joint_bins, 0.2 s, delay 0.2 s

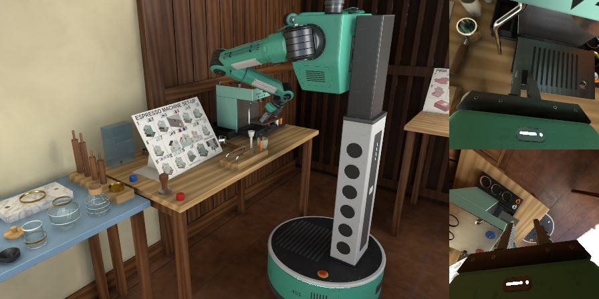R joints 126 71 -117 123 -77 90 -86, 455 -359 404, 0 0 -100, -70 -71 0, 40. L joints 79 -1 -124 114 -147 89 -49, 422 -56 115, 62 1 -79, 1 -100 -1, 12. Torso joints 713. Base. Camera -577 1462 628, 60 -72 -35, -77 -64 -2

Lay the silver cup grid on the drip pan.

128 128 128 128 128 128 128 92 128 128 127 125 127 125 127 0 128 128 128 128
